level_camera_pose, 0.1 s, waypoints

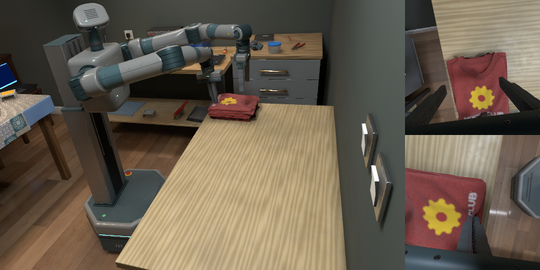R -5 710 1543, 12 99 -4, -94 12 30, 4. L 154 617 1515, 0 100 0, -31 0 -95, 126. Base. Camera 1572, -5 51 86, 99 10 0
R499678636512599496406512530004 L538654629500600500469500405126 B500500500

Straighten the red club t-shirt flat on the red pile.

R498678636512599496406512530005 L539654629501600499469499405126 B501500500
